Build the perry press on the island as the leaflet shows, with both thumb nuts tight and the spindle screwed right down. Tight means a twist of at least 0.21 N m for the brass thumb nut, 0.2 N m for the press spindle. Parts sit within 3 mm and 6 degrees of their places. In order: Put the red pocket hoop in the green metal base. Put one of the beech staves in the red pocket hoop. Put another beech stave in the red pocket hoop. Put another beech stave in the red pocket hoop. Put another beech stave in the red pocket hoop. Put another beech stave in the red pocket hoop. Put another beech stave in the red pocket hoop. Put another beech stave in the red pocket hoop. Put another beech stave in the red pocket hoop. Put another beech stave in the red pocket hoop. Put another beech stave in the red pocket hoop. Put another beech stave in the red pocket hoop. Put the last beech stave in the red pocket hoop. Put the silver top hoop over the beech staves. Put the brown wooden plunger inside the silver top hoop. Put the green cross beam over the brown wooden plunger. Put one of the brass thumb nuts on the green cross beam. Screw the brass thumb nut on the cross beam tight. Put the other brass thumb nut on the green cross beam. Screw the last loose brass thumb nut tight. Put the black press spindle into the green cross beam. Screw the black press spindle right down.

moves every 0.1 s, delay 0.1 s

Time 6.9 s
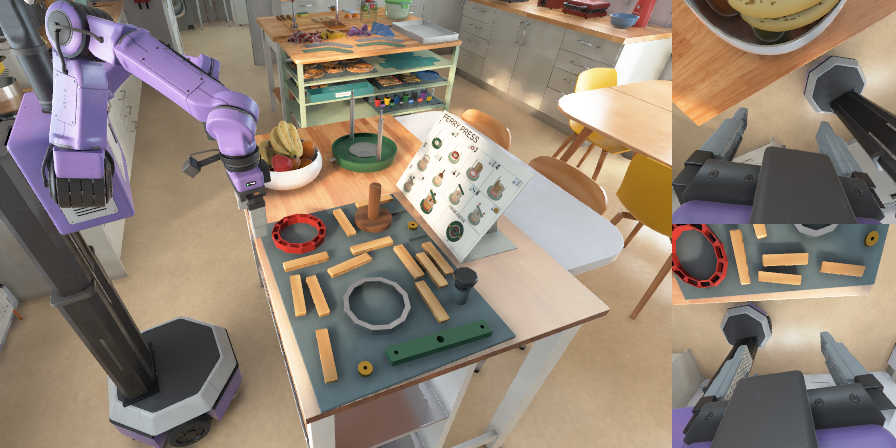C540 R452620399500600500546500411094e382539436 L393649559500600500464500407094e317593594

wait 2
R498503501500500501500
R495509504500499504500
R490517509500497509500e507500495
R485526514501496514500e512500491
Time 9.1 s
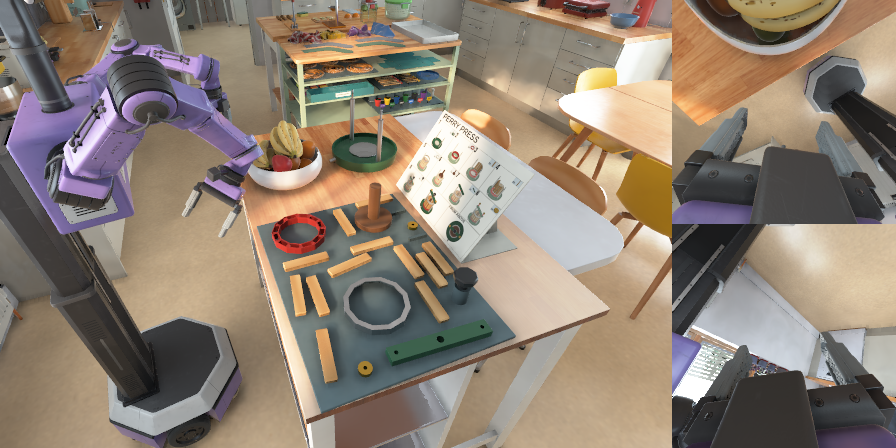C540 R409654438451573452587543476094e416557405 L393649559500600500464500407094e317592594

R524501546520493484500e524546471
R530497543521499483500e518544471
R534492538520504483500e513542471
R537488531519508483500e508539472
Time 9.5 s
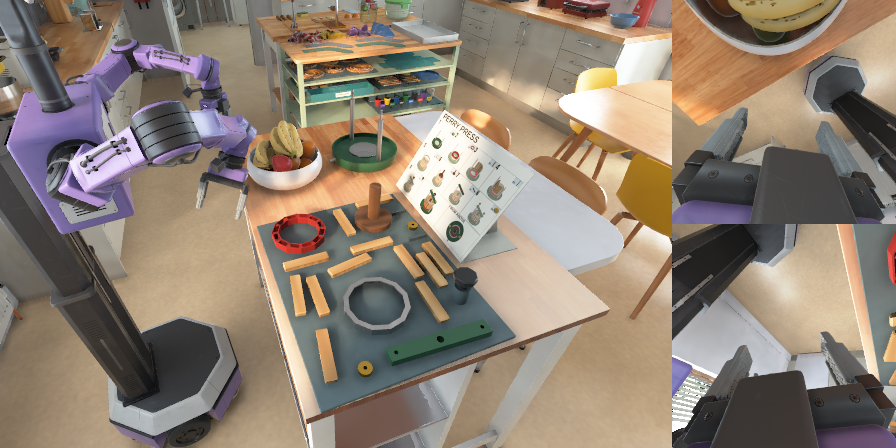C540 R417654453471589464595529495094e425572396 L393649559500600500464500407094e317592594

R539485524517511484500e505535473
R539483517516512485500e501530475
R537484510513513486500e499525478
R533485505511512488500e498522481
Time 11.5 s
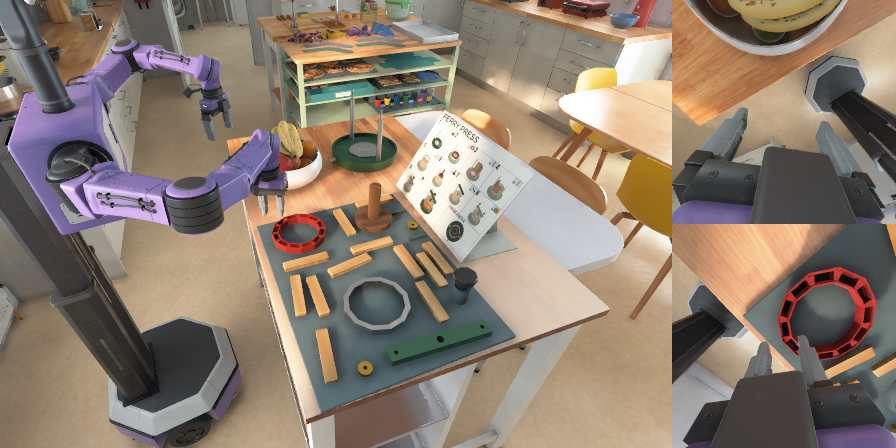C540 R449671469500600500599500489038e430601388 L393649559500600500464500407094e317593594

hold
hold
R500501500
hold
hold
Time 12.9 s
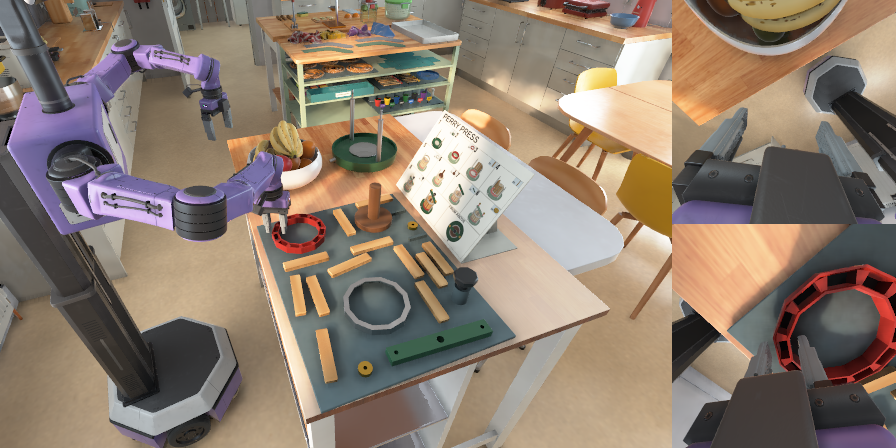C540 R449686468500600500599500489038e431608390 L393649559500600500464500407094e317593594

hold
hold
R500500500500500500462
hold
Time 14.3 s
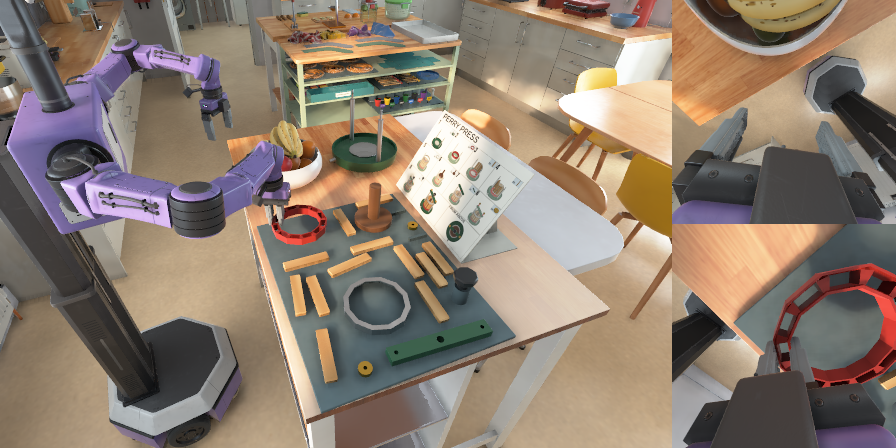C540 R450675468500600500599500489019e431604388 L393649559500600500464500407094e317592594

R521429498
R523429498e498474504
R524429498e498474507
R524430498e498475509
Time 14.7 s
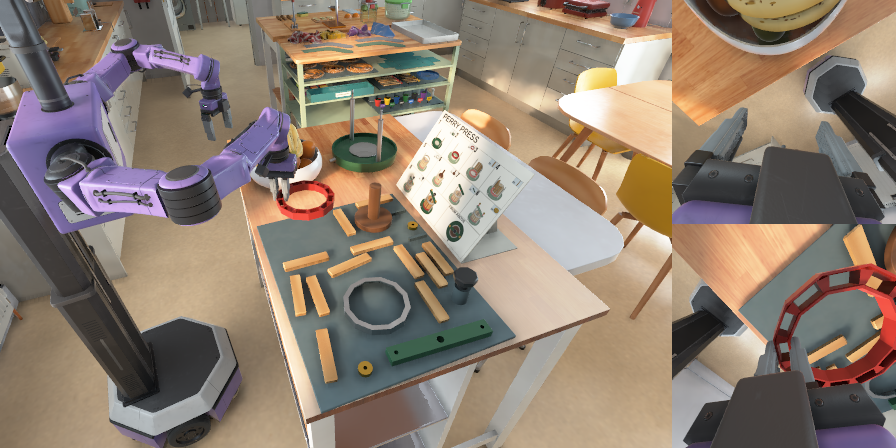C540 R457652467499600500599501489019e430595388 L393649559500600500464500407094e317592594

R521437498e498477509
R517448499
R511466499
R506481500
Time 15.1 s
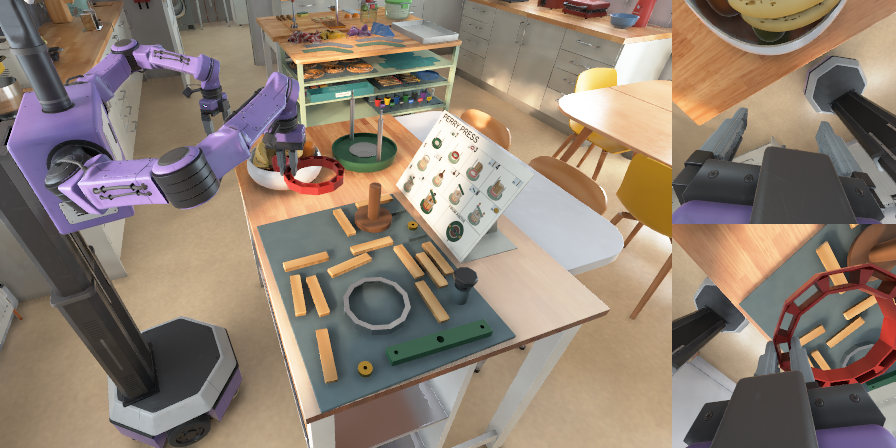C540 R464632467499600500599501489019e429588391 L393649559500600500464500407094e317593594

hold
hold
hold
R500499500 B501500501
B508500505
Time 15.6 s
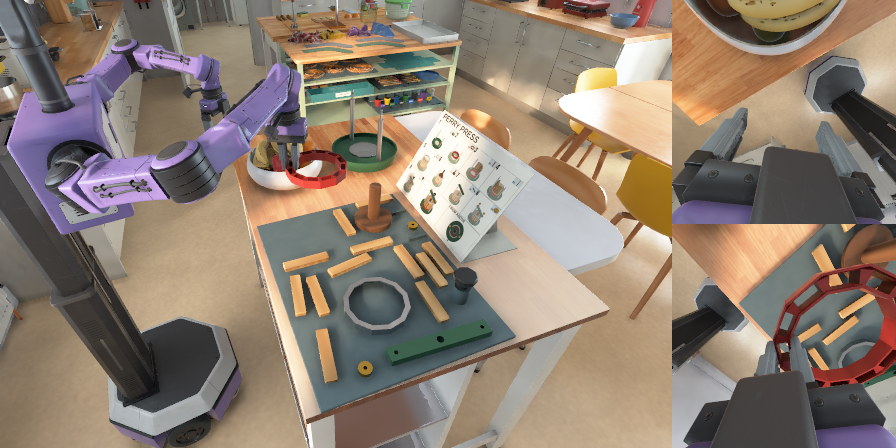C540 R465629467500600500599500489019e429586392 L393649559500600500464500407094e317593594

B522500513
B538501522
B551501529
R506503506 B558502533
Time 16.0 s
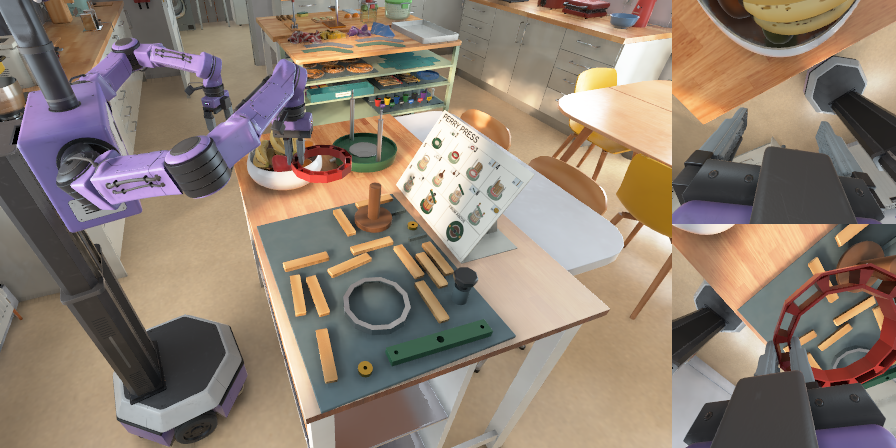C540 R470628474500600501600500492019e439586399 L395648564500600501467501405094e320593598

L502502503 B560502534
B555502532
B546501525
B532501517
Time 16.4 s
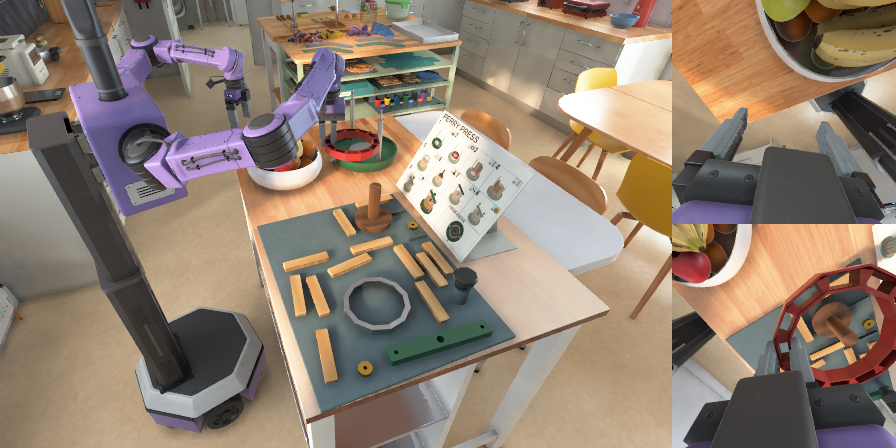C540 R491630503499600500600501502019e465586423 L408650584499600500477500403094e327593609

R497497496 L498498497 B516500509
B504500509
B500500520
L496498498 B499500538
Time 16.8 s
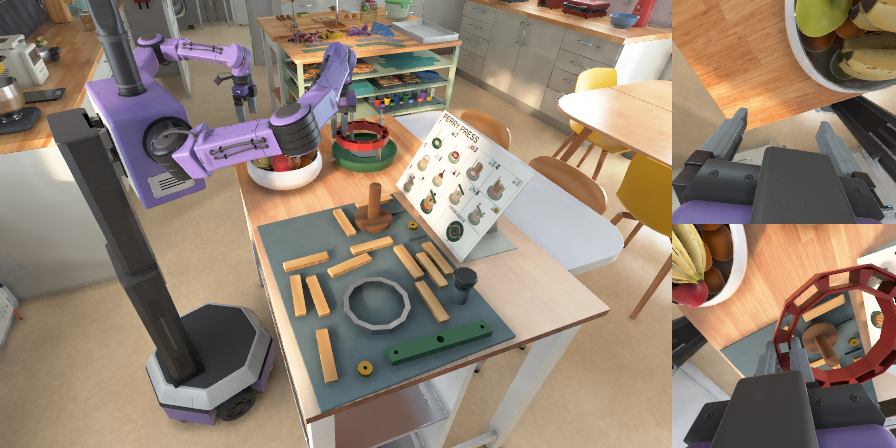C540 R497630513499600500600501506019e473586432 L411650591499600500480500402094e329593613

B500500554
R499500506499499499500 L498502504 B500500564
B500500570
B500500572
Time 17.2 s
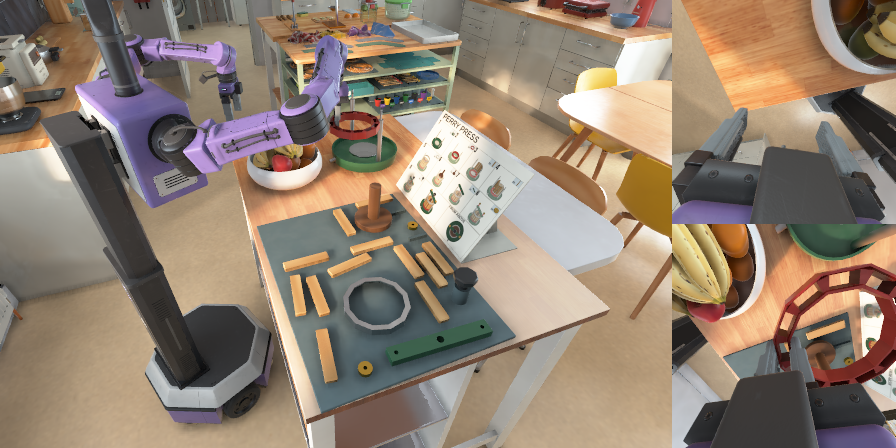C540 R491630531500600500598500519019e479586449 L394649598500600500494500400094e311593609

L498498498 B500500568
B500500559
B500500546
L502500500 B500500531
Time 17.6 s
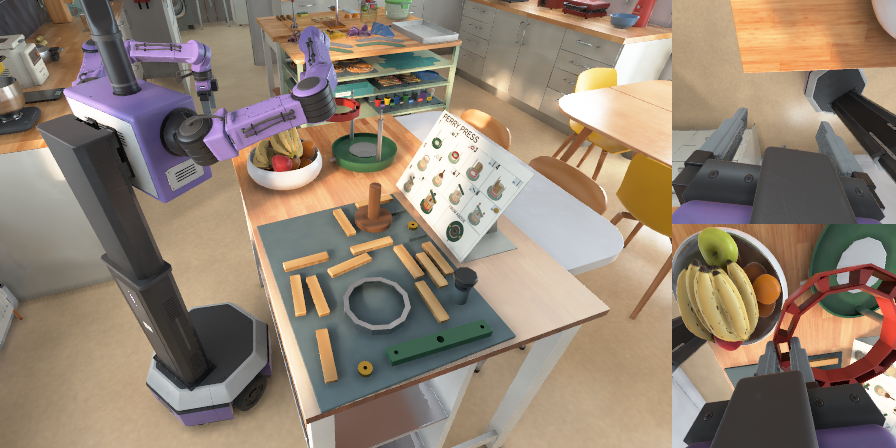C540 R478629557500600500592500538019e483586474 L371649603500600500513500401094e287593598

R502499499 B500500514
R502499497501501500500
L502499498
hold
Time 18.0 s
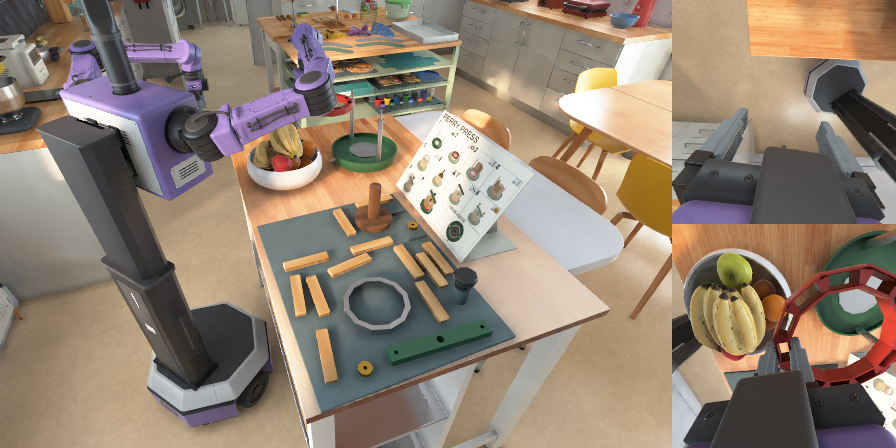C540 R474629564500600500590500544019e483586481 L364649604500600500519500402094e281593594

hold
hold
hold
hold
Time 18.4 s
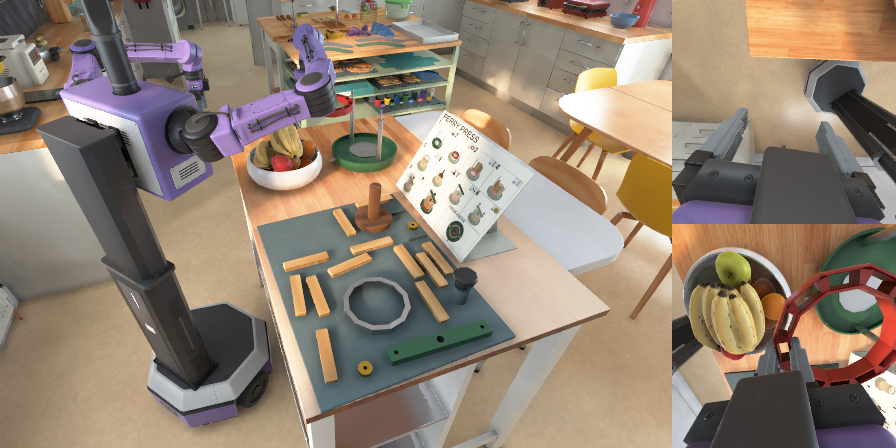C540 R474630564500600500590500543019e483586481 L365649604500600500519500402094e282592595

hold
R506507503
R513516507
R525530514
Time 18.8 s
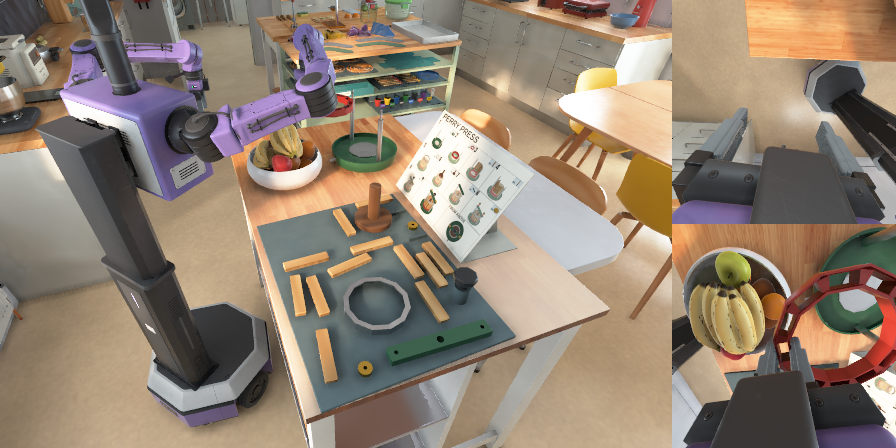C540 R475630564500600500590500543019e483586481 L365649604500600500518500402094e282592595

R535541519
R541549522e500526520
R544553523e498528523
R544553523e496530526
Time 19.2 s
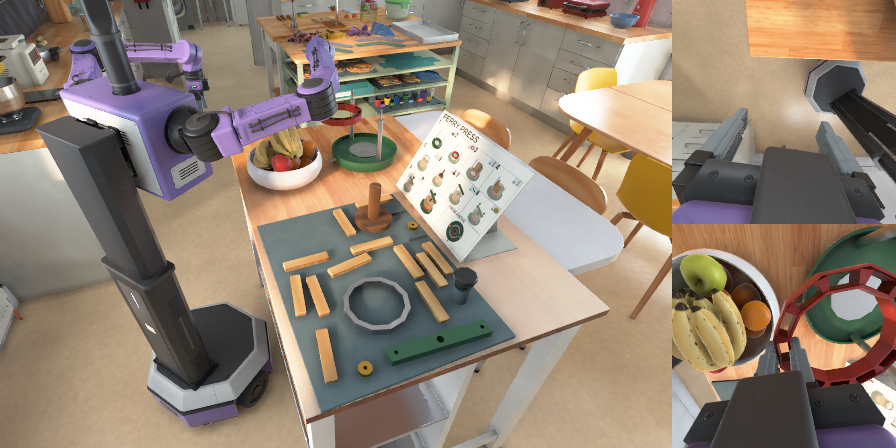C540 R485642569499600499590501543019e484592486 L365649604500600500519500402094e282592595

R544553523
R542555522
R538556520501499498500
R528550515
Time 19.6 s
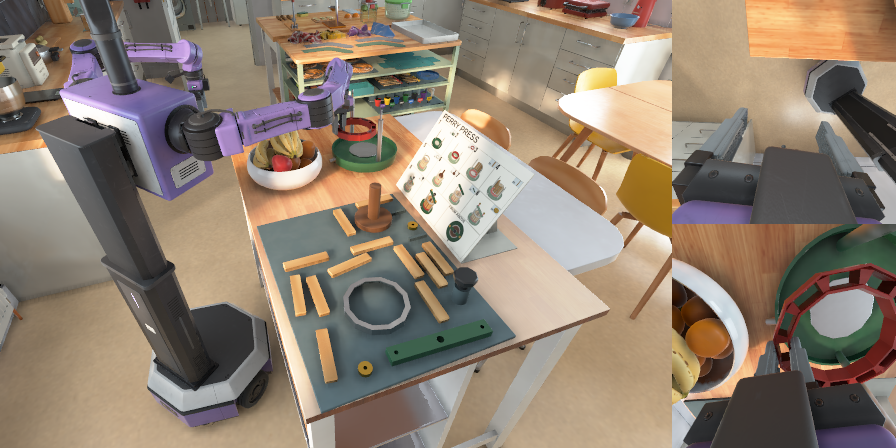C540 R499660577499600499590502543019e481601495 L365649604500600500518500402094e282592595

R517539509
R508523505
R503510502
hold
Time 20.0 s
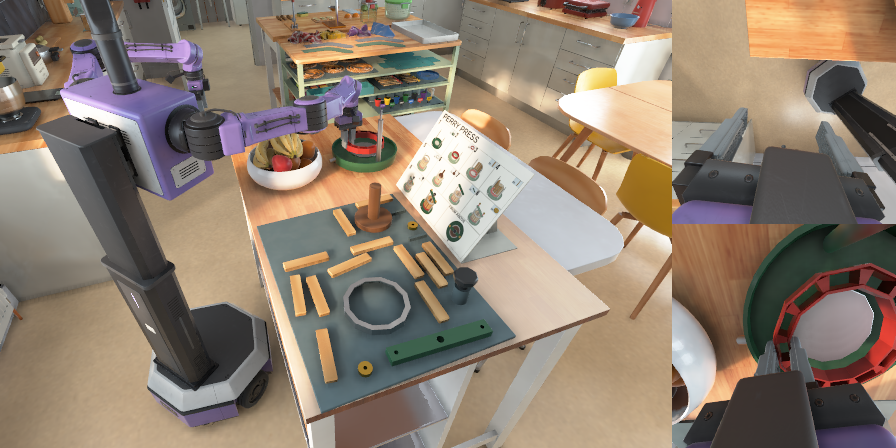C540 R507675581499600499590501544019e477608503 L365649604500600500519500402094e282592595

R500500500
hold
hold
R501500498
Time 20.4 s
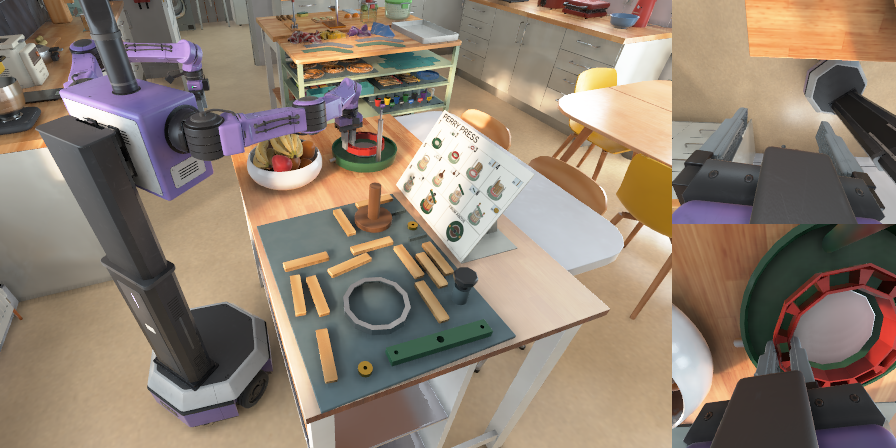C540 R507676581500600500590500544019e477609504 L365649604500600500519500402094e282592595

R502502497501499499500
R502506497
R501510498
R500512499
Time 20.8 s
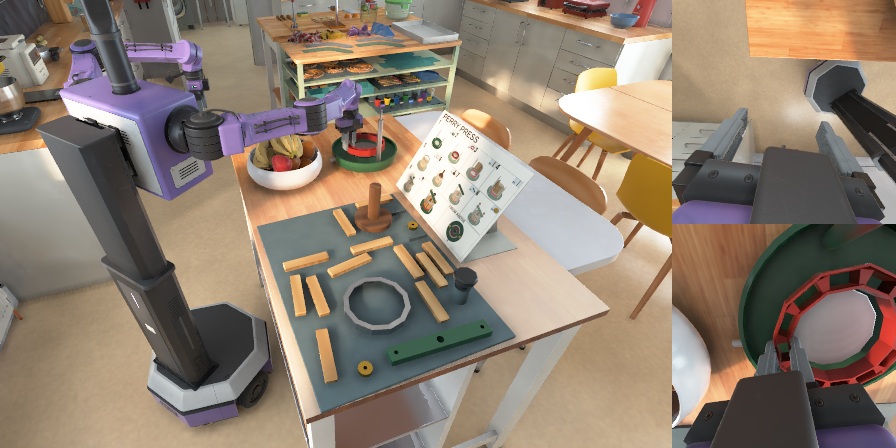C540 R507677580500600500589500545019e477609503 L365649604500600500519500402094e282592595

R500511500
R500508500e500508502
R500504500
hold
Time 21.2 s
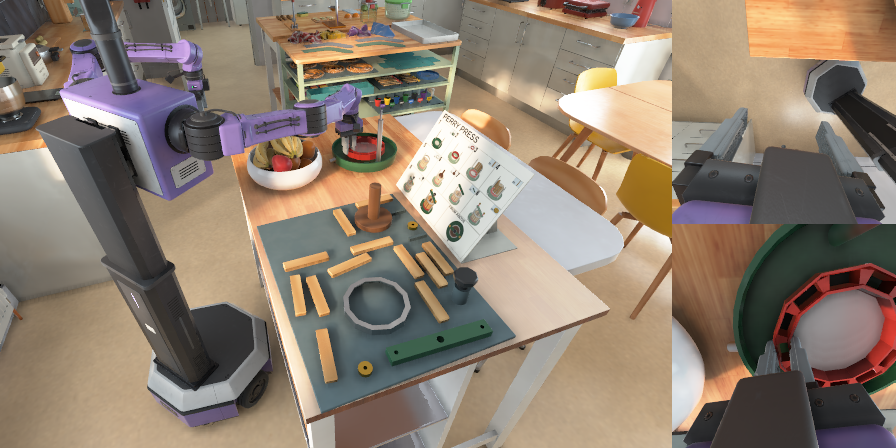C540 R507681580500600500589500545019e477611503 L365649604500600500519500402094e282592595

hold
hold
R500500500500500500514
R500500500500500500511
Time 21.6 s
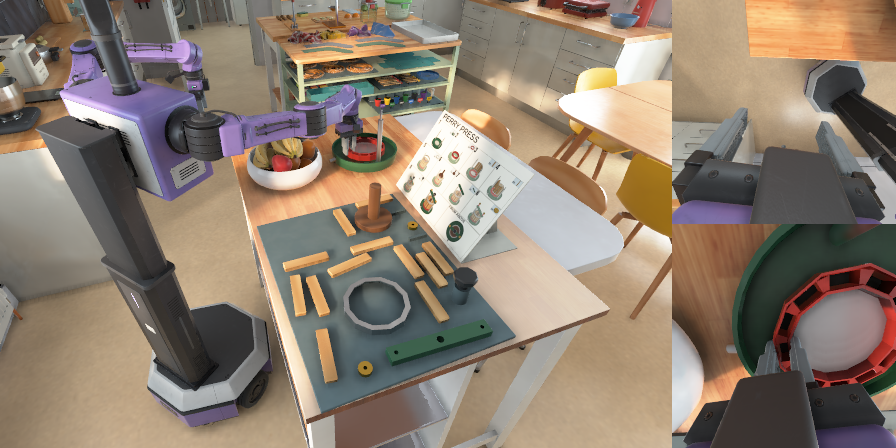C540 R507682580500600500589500545019e477612503 L365649604500600500519500402094e282593595

hold
hold
R500499500
R500498500
R500490499
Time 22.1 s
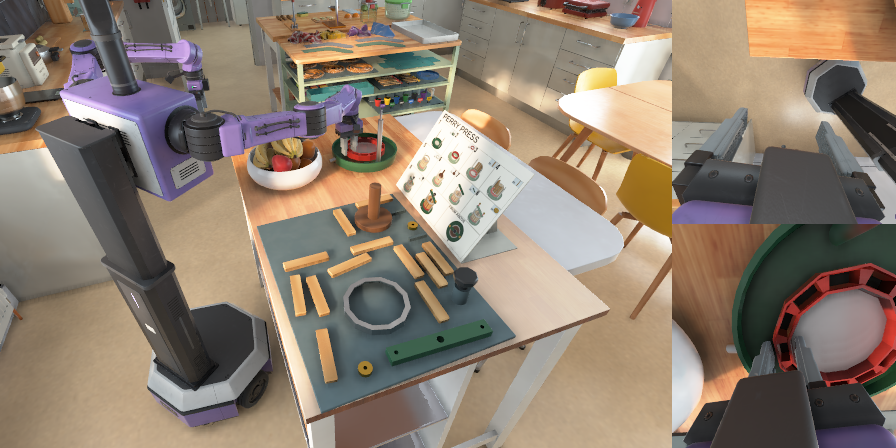C540 R507682580500600500589500545030e477612503 L365649604500600500519500402094e282593595

R500478498500499500500
R502472493501496500500
R504476485500491500500
R506485475500486500500
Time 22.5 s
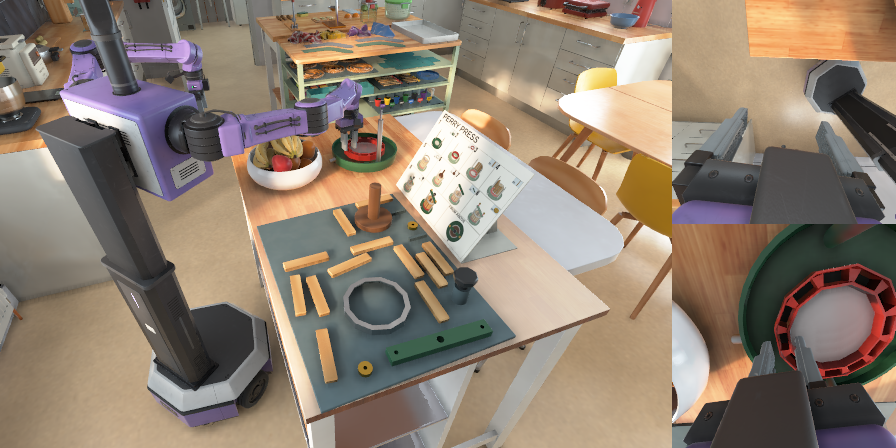C540 R508675579501600501588499547030e478609501 L365649604500600500519500402094e282593595

R509493466500481501500
R511497461500478501511
R511499458500476501500e515502458 Le499500500
R511500457499475500500e512503459
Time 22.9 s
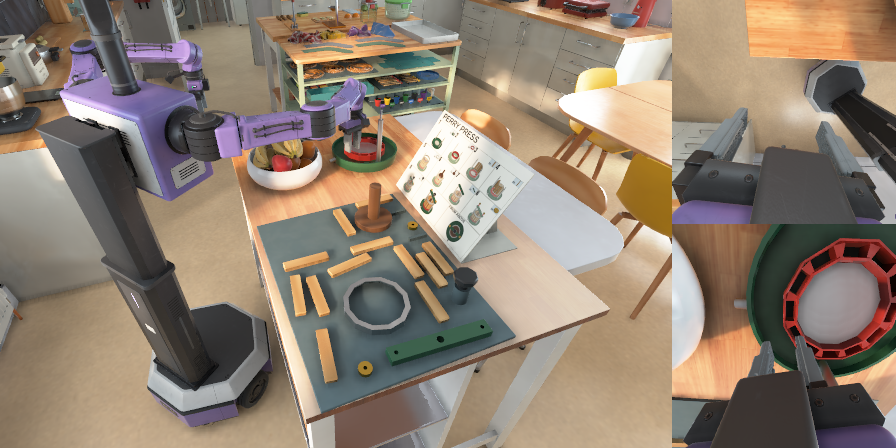C540 R511672568500600501576499565041e483607490 L365649604500600500518500402094e282593595

R511500457499475500500e509504458
R511500458500475500500
R511500458500476500500
R511500457500476500500
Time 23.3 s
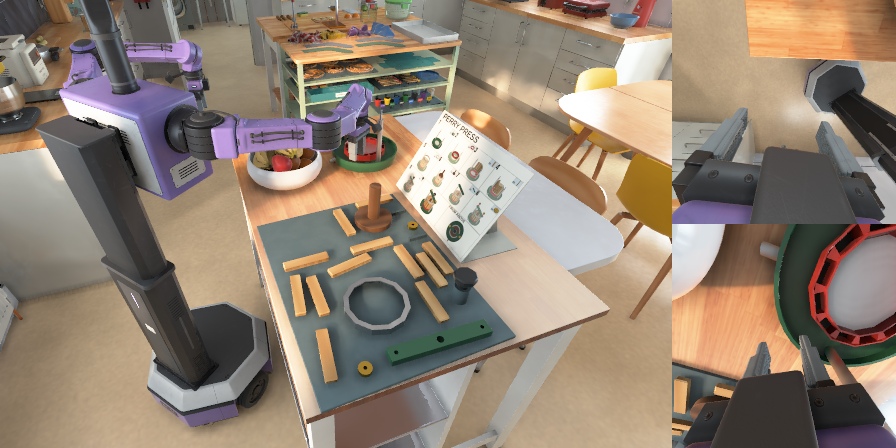C540 R514672554500600501554499584041e487608476 L365649604500600500518500402094e282592595

R511500457499476500500
R510500457499476501500
R510500458499475501500
R511500458500475500500
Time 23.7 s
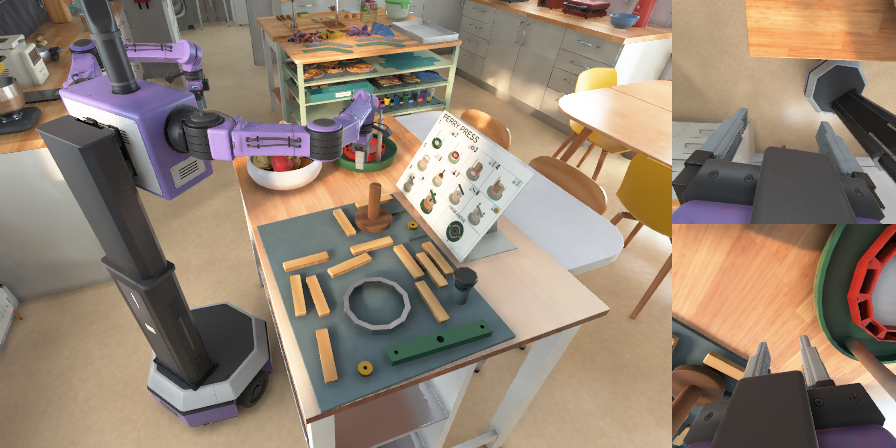C540 R518672540500600501528499596041e488608463 L365649604500600500518500402094e282592595

R511500458500475500500
R511500458500476500500
R511500458499476500500
R511500458499476500500
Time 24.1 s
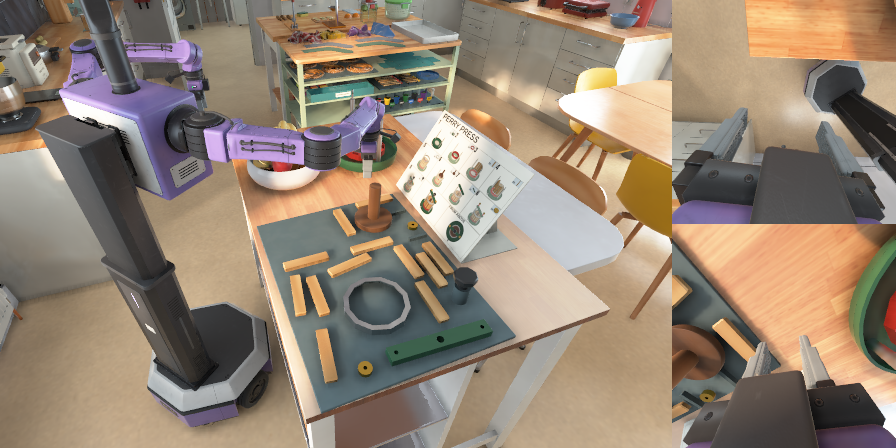C540 R522672526500600501500499600041e487607451 L365649604500600500519500402094e282592595

R511500458499476500500
R510500461500478500500
R508501467500481500500
R506506477500486500500
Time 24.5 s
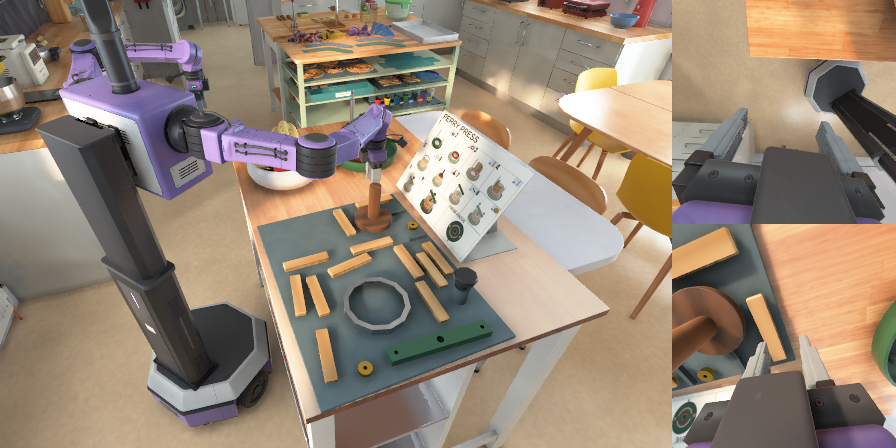C540 R525672512500600500473500596041e484607441 L365649604500600500519500402094e282592595

R504514487
R502517495
R500513498
hold
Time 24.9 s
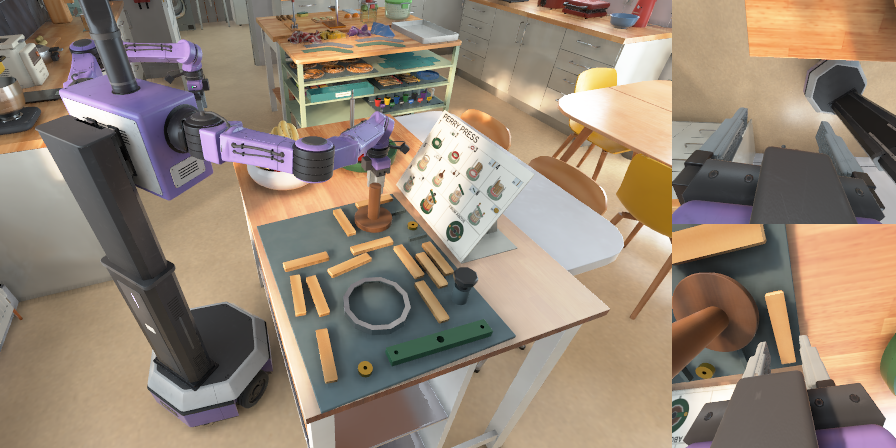C540 R527677507500600500464500593041e483607437 L365649604500600500519500402094e282592595

hold
R500500500
hold
hold
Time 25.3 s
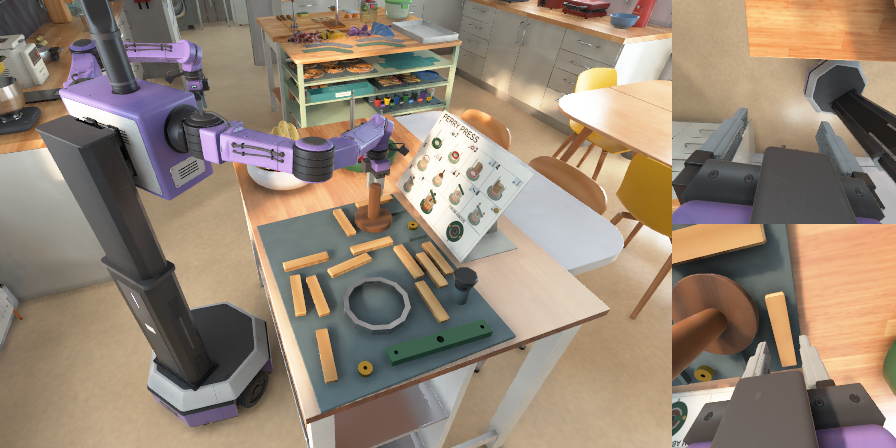C540 R527677507500600500464500593041e482607437 L365649604500600500519500402094e282592595

hold
R501503499
R501507499500499500500
R501518498
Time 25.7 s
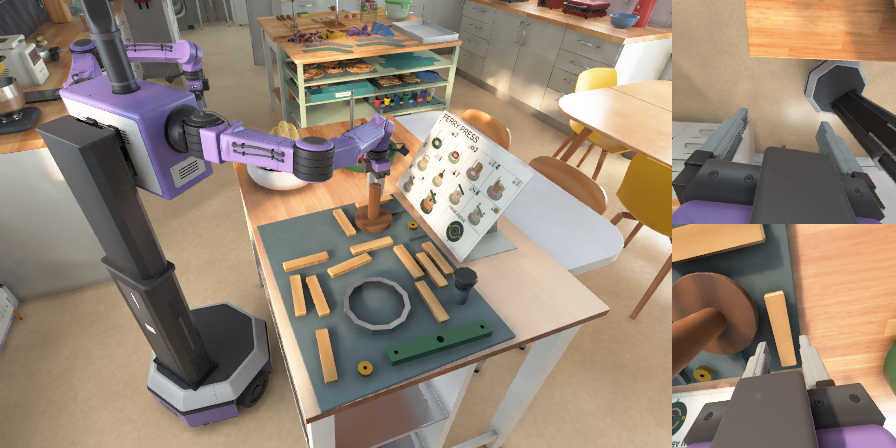C540 R527678507500600500464500593041e483607438 L365649604500600500519500402094e282592595

R500526499
R500528499
R500524500
R500514500
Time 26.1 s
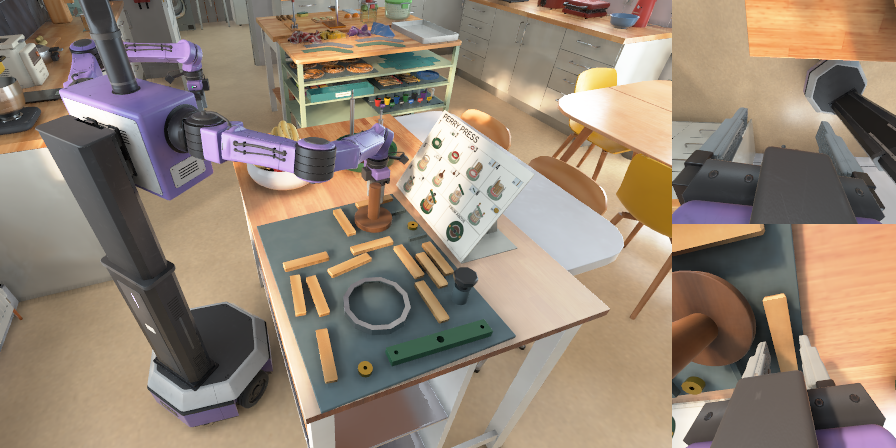C540 R527686507500600500463500593041e483608439 L365649604500600500518500402094e282592595

R500507500
hold
hold
hold
R500500500500500500460
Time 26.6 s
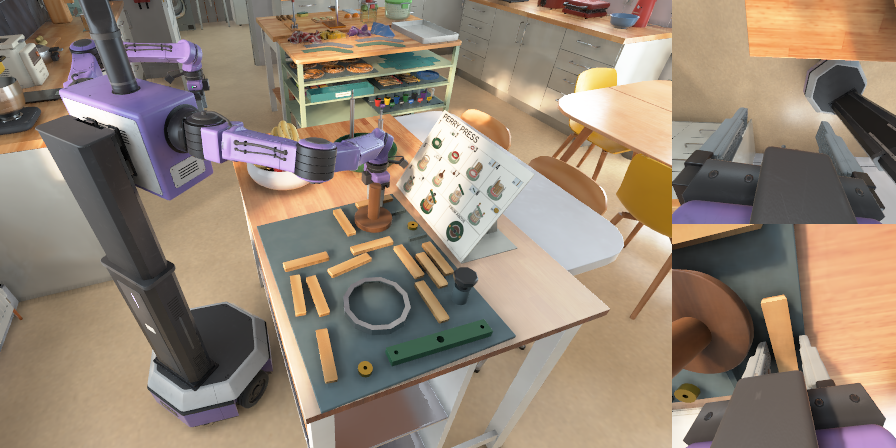C540 R527689507500600500463500593041e483608440 L365649604500600500519500402094e282592595

hold
hold
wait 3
R500492500 L501492500499498498460
R499482501 L503482500498496496460
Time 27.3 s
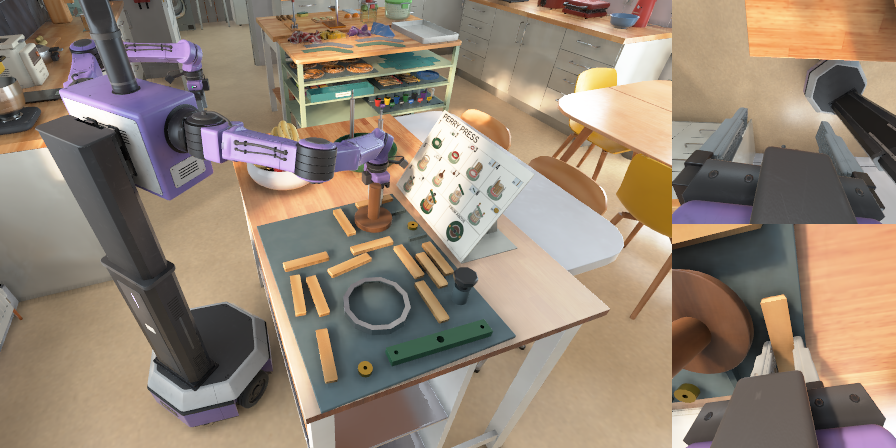C540 R527689507500600500463500593026e483608440 L365649604500600500519500402094e282592595

R494465504500501501500 L506465501496491493460
R487451509500502503500 L508451501494488490472e494490494
R477443516500505505500 L510443502493486488500
R467442523500506506500 L510442502493486488500
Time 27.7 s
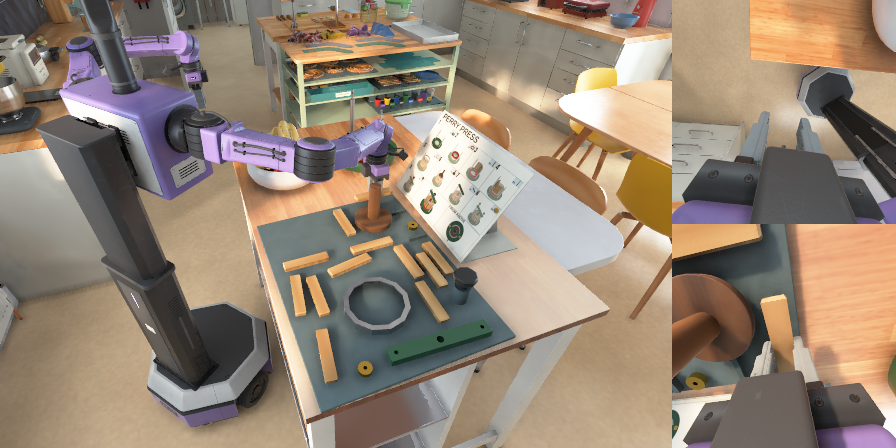C540 R526679508499600500464499593026e483607438 L367640604506600497526495404033e280589593

R460444528500507507500 L510445502493486488500
R457446530500508508500 L509450502493486489500
R456447531500508509500 L509458502493486489500
R456447531500509509500 L509466502493487489500
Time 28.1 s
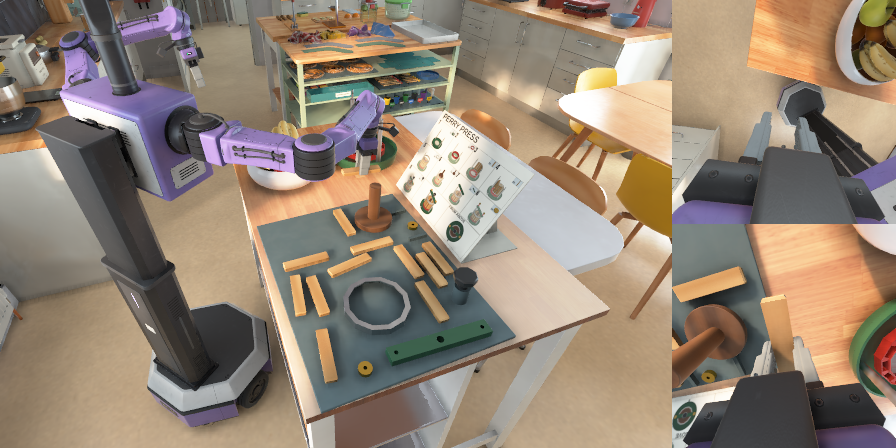C540 R514661516492600501472496596026e483606439 L370621605521597491540483410033e278585591

R456447532501508509500e507493521 L509477503494487489500e494503498
R456447532501509508500 L509487503494487489500
R455448532500508509500 L509494503494487489500
R454449533500509509500 L509497503493486488500
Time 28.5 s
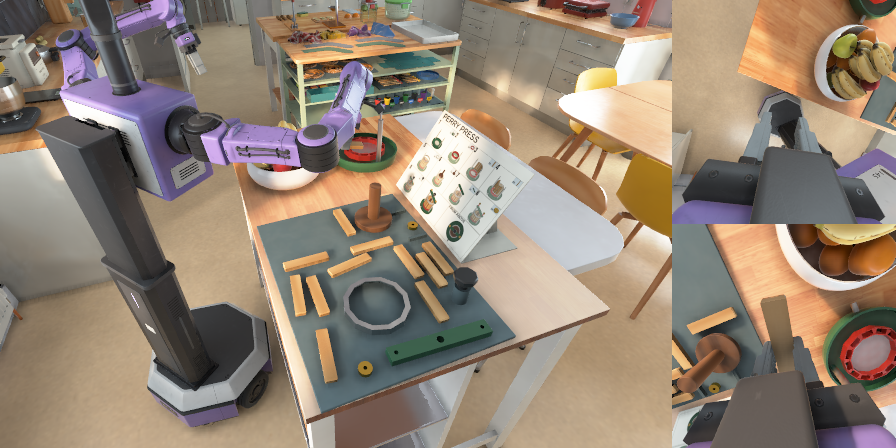C540 R499643527483598504482493598026e485603445 L373612606535593488551471419033e277585590

R451453535500509509500 L509498504493485487500
R448460538501510510500 L510498504493484487500
R444473540501510510500e503491532 L511498504492484486500
R442485541501511511500 L511498505492483486500
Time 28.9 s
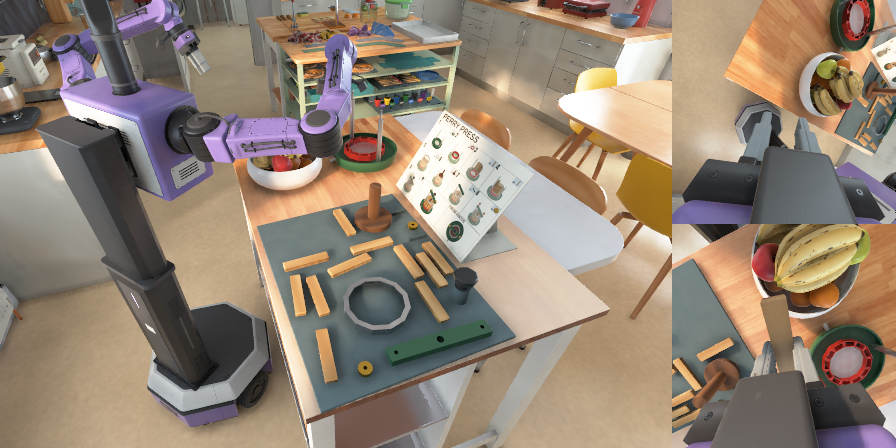C540 R481625540473596507495491599026e487597458 L377611607551585489559455433033e272589588

R441494542501511511500 L512498505492483485500
R442498543501512511500 L512497505492482485500
R441499543502512511500 L511497504492483486500
R441499543502512511500e498501532 L510498504493485487500
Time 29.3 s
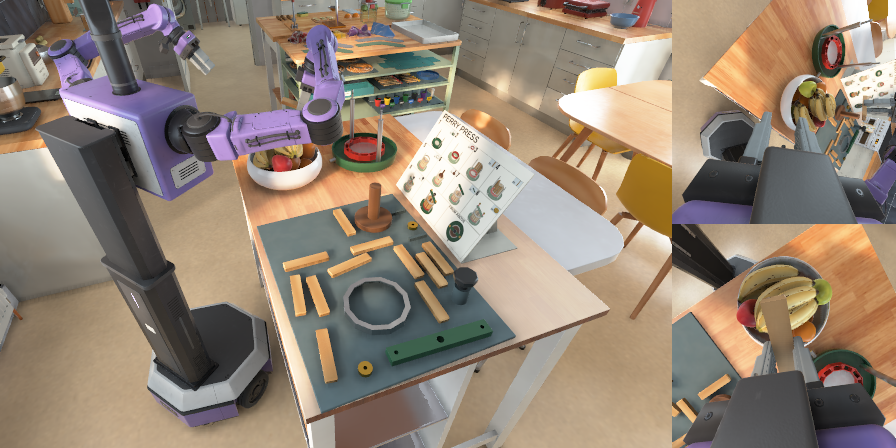C540 R464623552464593511507491599026e487596466 L380610608565576492562441448033e268591587

R441499543502511511500 L510503501494489490500
R442499543502511511500 L512507498496493493500
R442499544502512511500 L509507497498496496500
R442499544502512512500e491502537
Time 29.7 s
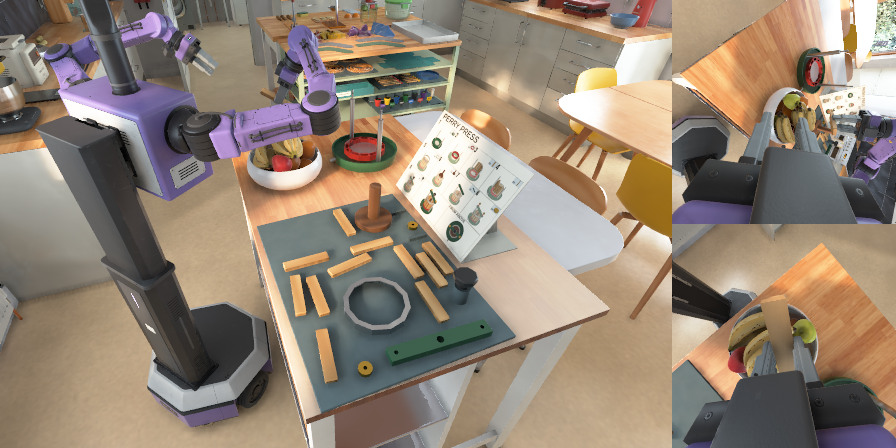C540 R444622567455587517521492597026e486595478 L384611609575567497561430462033e265594585

R442499544502512512500e489502538 L501502499
R442498544502512511500e487504539
R442498544502512511500e485502538 L500500500
R443500544502512511500e483504538
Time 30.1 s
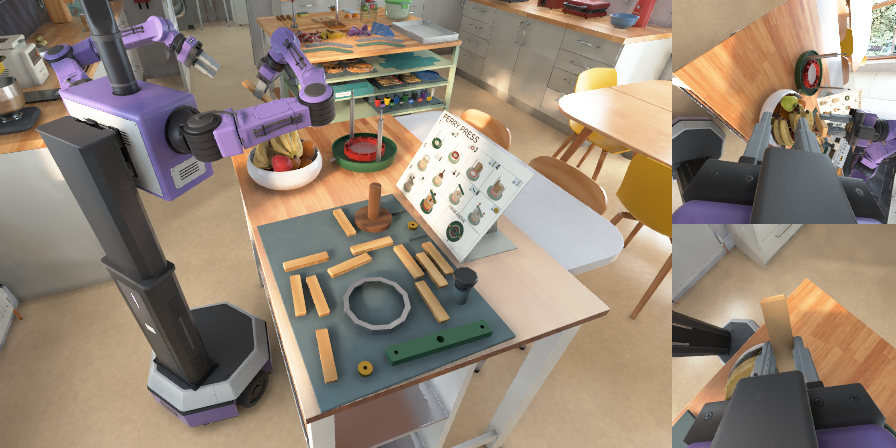C540 R425622581447581525535495594026e483595491 L385612609576565498560429463033e265594585

R445507542502512511500e482506536
R449514539502511510500e482510533
R460519531502509508500
R473519522502506505500
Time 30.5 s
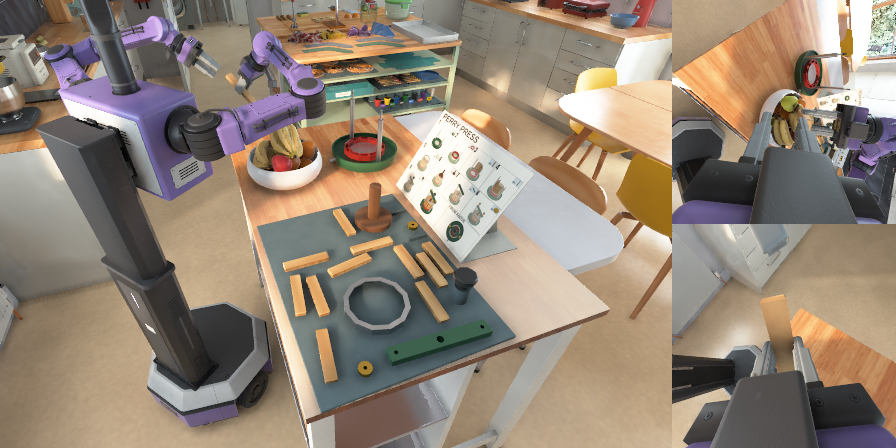C540 R406624595441574533547499588026e476597503 L385612609576565498560429463033e265594585

R486514512
hold
hold
hold
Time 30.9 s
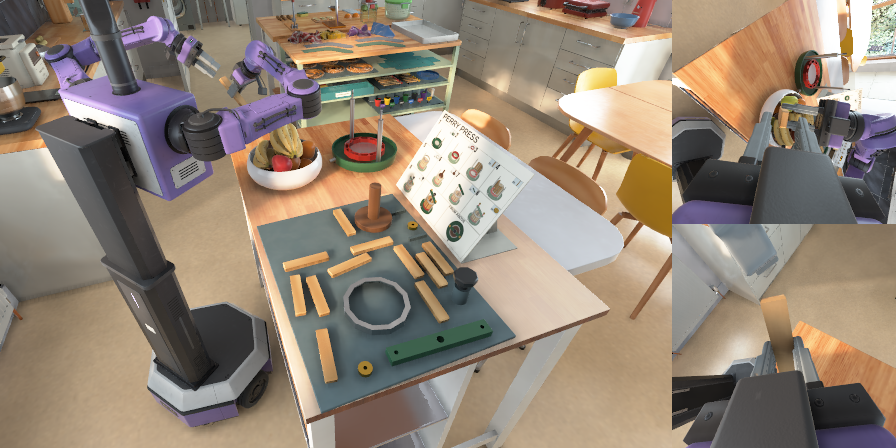C540 R399629601440571537552500586026e473599508 L385612609576565498560429463033e265594585

R500500500
hold
L502502499
L505505497
L510512493
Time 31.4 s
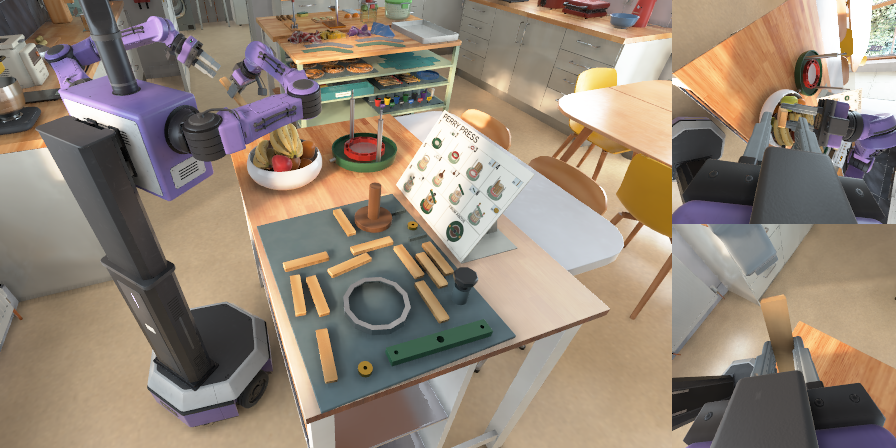C540 R399629601440571537552499586026e474599508 L385612609576565498560429463033e265594585

L516519490
L518521488
R500500500500500501500 L515517490
L509511494
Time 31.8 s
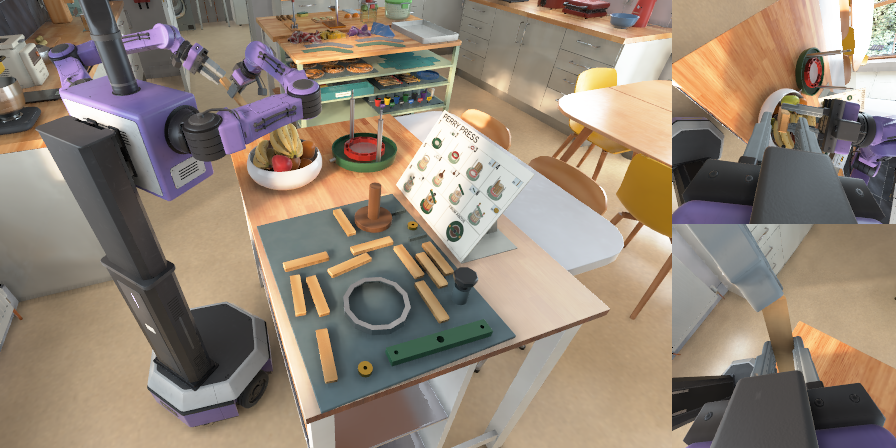C540 R399629601440571537552499586026e473599508 L390618605576565498560429463033e268594587

L504505497
hold
hold
L500500500
L500500500500500500466
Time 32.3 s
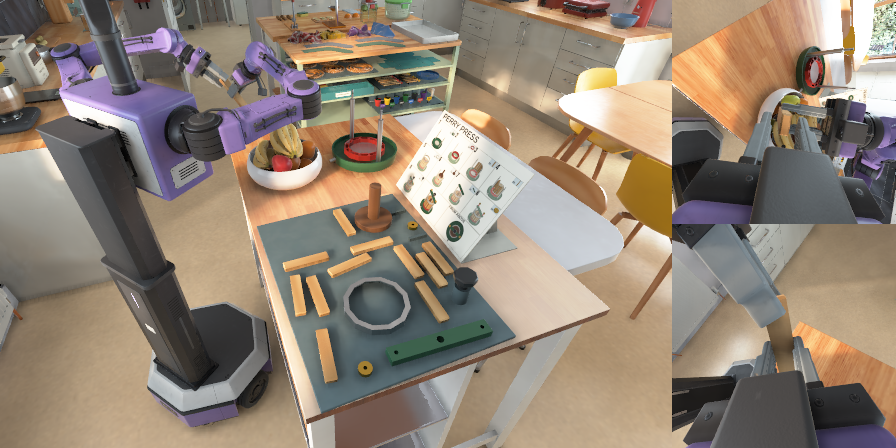C540 R399629601439570537552500586026e474600508 L392620604576565498560429463033e269594588

hold
hold
hold
hold
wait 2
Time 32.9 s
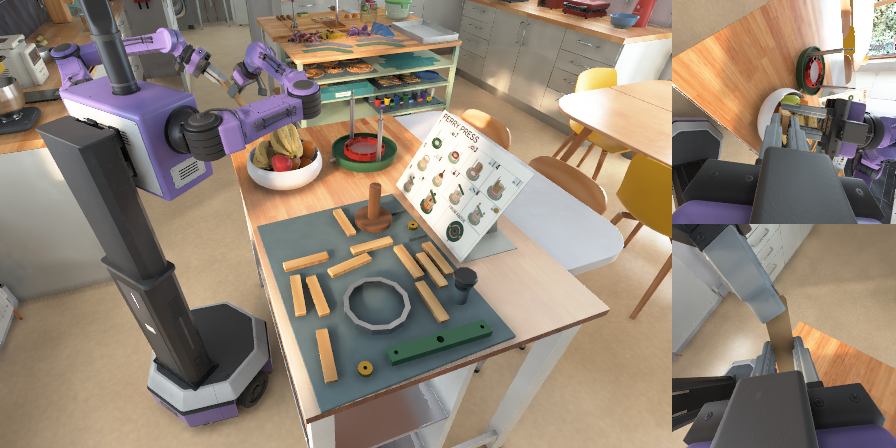C540 R399629601439570537552500586026e474600508 L392620604576565498560429463011e269594588

hold
R500499499500500500515
R500499499500500500512
hold
R500500500
R501499500
